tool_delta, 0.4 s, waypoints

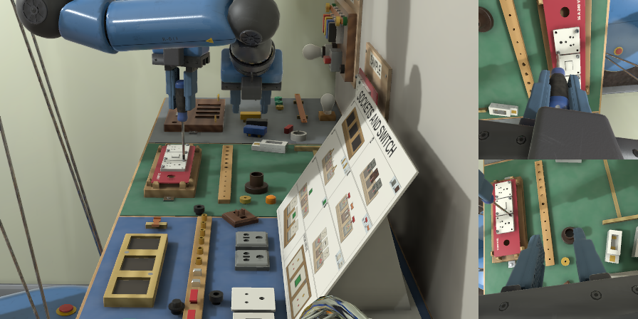R 20 329 1207, 0 75 67, 100 1 0, 37. L -104 361 1329, 0 100 0, -95 0 30, 22. Base. Camera 510, 0 34 94, 100 -1 0

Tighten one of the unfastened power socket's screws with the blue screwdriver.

R500500500 L499500502500500607478 B500500500
